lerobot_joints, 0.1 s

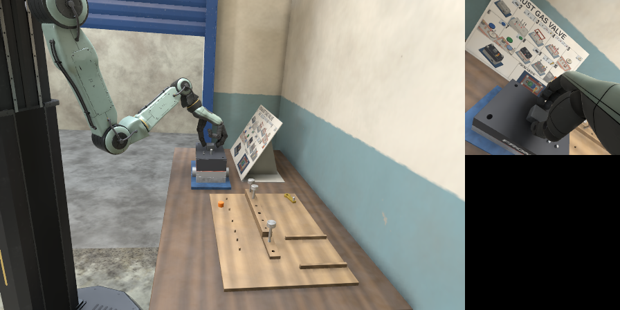R joints -65 13 109 -26 -92 36, 380 459 951, 3 0 -100, 93 36 2, 40, tips 20 27 149, 30 86 150, 8 86 149, -13 48 79. Torso joints 703. Base. Camera 748 -782 1343, -20 92 -32, 97 23 7
{"j1.pos": -64.8, "j2.pos": 12.9, "j3.pos": 109.0, "j4.pos": -25.8, "j5.pos": -92.1, "j6.pos": 35.8, "grip.pos": 34, "thumb_x.pos": 19.8, "thumb_y.pos": 26.9, "thumb_z.pos": 148.7, "index_x.pos": 30.3, "index_y.pos": 85.5, "index_z.pos": 149.8, "middle_x.pos": 8.1, "middle_y.pos": 85.5, "middle_z.pos": 149.5, "ring_x.pos": -13.4, "ring_y.pos": 48.4, "ring_z.pos": 79.2, "t1.pos": 703.2, "forward.pos": 0.0, "left.pos": 0.0, "turn_left.pos": 0.0}

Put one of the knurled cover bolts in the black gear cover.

{"j1.pos": -63.4, "j2.pos": 14.4, "j3.pos": 111.8, "j4.pos": -25.2, "j5.pos": -95.6, "j6.pos": 32.9, "grip.pos": 34, "thumb_x.pos": 19.7, "thumb_y.pos": 27.0, "thumb_z.pos": 148.7, "index_x.pos": 30.3, "index_y.pos": 85.5, "index_z.pos": 149.8, "middle_x.pos": 8.0, "middle_y.pos": 85.6, "middle_z.pos": 149.4, "ring_x.pos": -13.4, "ring_y.pos": 48.0, "ring_z.pos": 79.2, "t1.pos": 703.2, "forward.pos": 0.0, "left.pos": -0.1, "turn_left.pos": 0.0}
